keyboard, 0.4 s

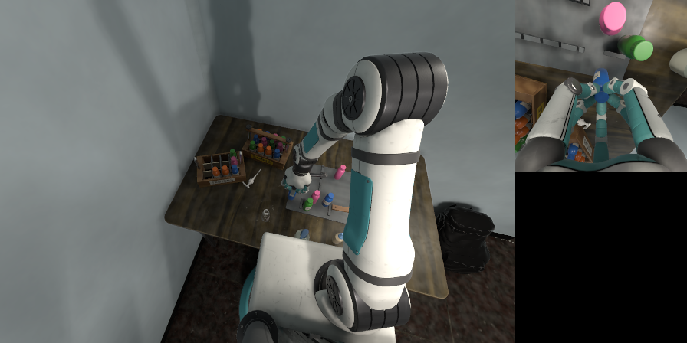R 159 813 408, 0 100 0, -84 0 -55, 18, tips 0 -17 146, 17 -5 146, 11 14 146, -9 14 146, -15 -5 146. Base. Camera 923, 0 86 52, 100 0 0

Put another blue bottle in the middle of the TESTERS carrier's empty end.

> a24 r49 w8 e8 x15
